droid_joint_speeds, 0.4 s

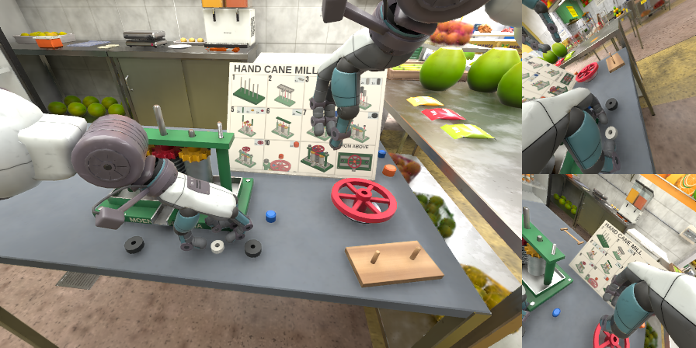R joints 145 46 -82 123 78 -83 64, 667 -63 216, 0 0 -100, 97 26 0, 29, tips 21 34 153, 34 82 154, 9 83 154. L joints -23 115 57 134 93 -40 -1, 559 139 10, 1 0 -100, -39 92 0, 21, tips 24 -29 133, 26 -86 135, 9 -54 93. Torso joints 235. Base. Head 7 36. Camera 278 11 396, 80 11 -59, 13 -99 0

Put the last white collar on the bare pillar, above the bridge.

[0.00, 0.00, 0.00, 0.00, 0.00, 0.00, 0.00, 0.76, 0.000, 0.000, 0.000, 0.000, 0.000, 0.000, 0.000, 0.000, 0.000, -0.03, 0.01, -0.03, 0.01, -0.07, 0.04, 0.01, 0.82, 0.000, 0.000, 0.000, 0.000, 0.000, 0.000, 0.000, 0.000, 0.000, 0.000, 0.000, 0.000, 0.000, 0.00, 0.00]
